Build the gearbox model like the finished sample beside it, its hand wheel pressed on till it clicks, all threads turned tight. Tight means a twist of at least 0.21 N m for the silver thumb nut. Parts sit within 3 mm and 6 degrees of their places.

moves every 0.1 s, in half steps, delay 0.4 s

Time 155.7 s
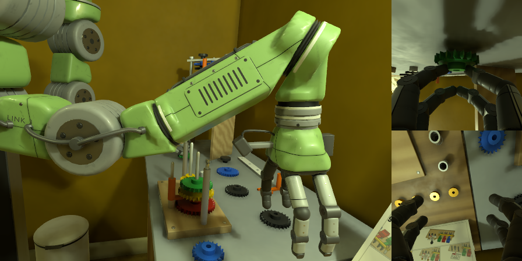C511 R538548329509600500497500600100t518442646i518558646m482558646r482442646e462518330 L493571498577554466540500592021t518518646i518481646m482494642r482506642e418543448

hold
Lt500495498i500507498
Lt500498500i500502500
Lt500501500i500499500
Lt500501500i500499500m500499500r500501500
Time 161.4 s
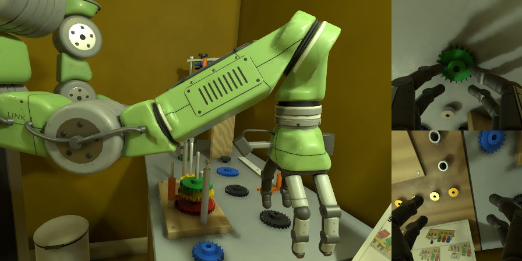C511 R538548329509600500497500600100t518442646i518558646m482558646r482442646e462518330 L496576497503600500519500598039t518527647i518472646m482473646r482527646e437531449

Lt500494500i500505500m500505500r500495500
L498500499500498500500t500489500i500511500m500511500r500490500
Lt500489500i500512500m500512500r500489500
Lt500495500i500505500m500505500r500496500
Lt501500500i500499500m500504500r500496500
Lt500494498i500508497m500506498r500495498
Lt500488495i500516494m500513494r500487495
Lt500484494i500522492m500518492r500483493
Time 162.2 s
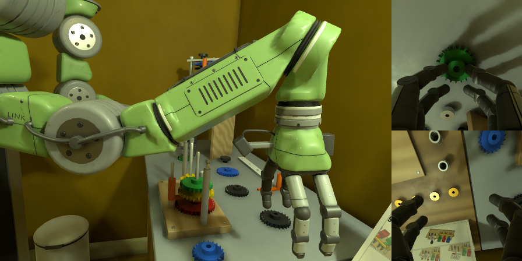C511 R538548329509600500497500600100t518442646i518558646m482558646r482442646e462518330 L496576497503600500518500598023t518519647i518480647m482483647r482518646e437530449

Li500522492m500513494
hold
L498496499
L499490497500502500500
L502476489
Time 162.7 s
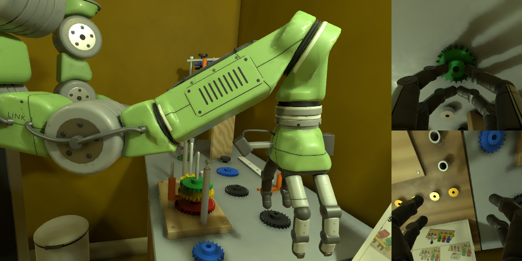C511 R538548329509600500497500600100t518442646i518558646m482558646r482442646e462518330 L496576497503600500518500598021t518517646i518480646m482495642r482507642e437531449

L505464475500498500500
L512466451500496500500
L518472432500494500500
L520484429498494499500
L518492437498494499500
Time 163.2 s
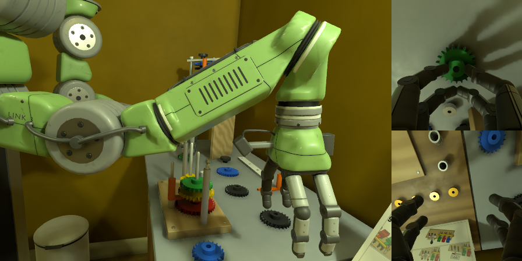C511 R538548329509600500497500600100t518442646i518558646m482558646r482442646e462518330 L497572495503600500518500598021t518517647i518481646m482495642r482506642e437529448

L513498450500494500500
L508498463
L504498481
L500498496498500499500
hold
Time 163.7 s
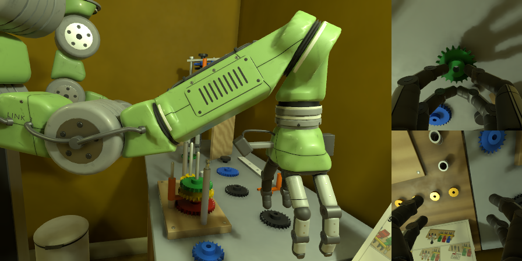C511 R538548329509600500497500600100t518442646i518558646m482558646r482442646e462518330 L502568479504600500513500599021t518517647i518481646m482495642r482506642e436527442

hold
hold
hold
R498496499 L498496499
R498488499 L498488499
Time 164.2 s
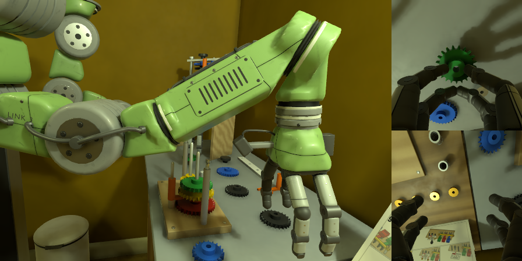C511 R538548329509600500497500600100t518442646i518558646m482558646r482442646e462518330 L503568476504600500512500599021t518517647i518481646m482495642r482506642e435527441

R498474499e503474499 L498476499e502476501
R497462501e502460501 L498462499e502460501
R497452501e502452501 L498450499e502452501
R497446498e503448499 L497444498e502450501
R498444499e504446500 L498444499i501521492e503448502
R498450499e504452500 L498452499i501521492e502452501
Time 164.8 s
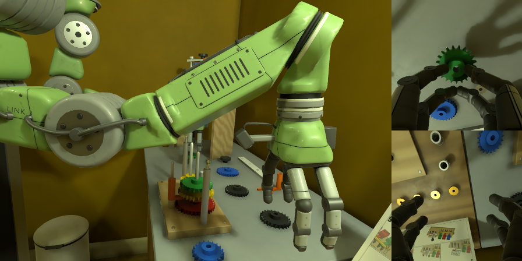C511 R538543329509600500497500600100t518442646i518558646m482558646r482442646e462513330 L503563476504600500512500599021t518517647i518481646m482495642r482506642e435522441

R497456501e503456499 L498456499i501521492e502456501
R498458499e503458499 L498456499i501521492e502458501
R498458499e503458499 L498456499i501521492e502458501
R498458499e503458499 L498458499i502521492e502458501
R497456501e503458499 L498458499i502521492e502458501
